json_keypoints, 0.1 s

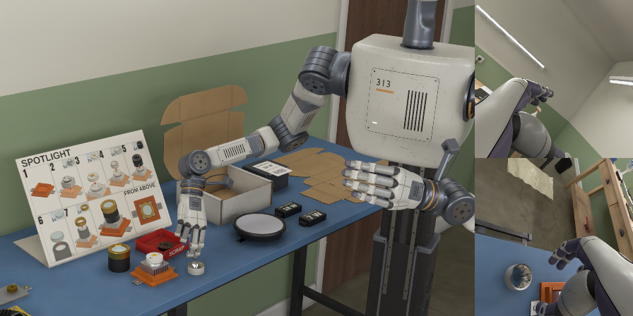R 267 -484 74, 15 -20 -97, 73 69 -3, 58, tips 15 11 124, 24 83 125, 6 83 125, -10 40 66, -21 39 59. L 597 42 523, 22 -97 10, -89 -24 -39, 96, tips 15 12 123, 21 -106 124, 4 -106 125, -13 -107 122, -28 -104 102. Base. Camera 1896 445 1043, -84 -41 -35, -45 89 4
{"right": {"points": [248.6, -460.0, 190.0, 238.6, -510.6, 74.9, 294.9, -457.4, 72.8], "thumb": [14.5, 10.5, 124.3], "index": [23.9, 83.0, 125.5], "middle": [6.0, 83.1, 125.1], "ring": [-10.2, 40.2, 66.2], "little": [-21.3, 39.2, 59.3]}, "left": {"points": [569.8, 158.0, 511.0, 545.1, 27.5, 499.9, 647.9, 55.7, 545.7], "thumb": [15.0, 12.0, 123.1], "index": [21.1, -105.7, 124.2], "middle": [4.0, -106.2, 125.3], "ring": [-12.6, -106.9, 121.5], "little": [-28.1, -104.4, 102.2]}, "base": [0.0, 0.0, 0.000]}

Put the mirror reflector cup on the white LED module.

{"right": {"points": [233.1, -442.1, 172.9, 221.6, -491.9, 57.6, 283.1, -444.8, 57.1], "thumb": [14.6, 10.0, 124.3], "index": [23.9, 83.8, 125.4], "middle": [6.0, 83.7, 125.0], "ring": [-10.3, 40.2, 66.3], "little": [-21.5, 39.5, 59.0]}, "left": {"points": [569.9, 157.9, 510.9, 545.2, 27.4, 499.9, 648.0, 55.7, 545.6]}, "base": [-0.1, 0.0, 0.000]}
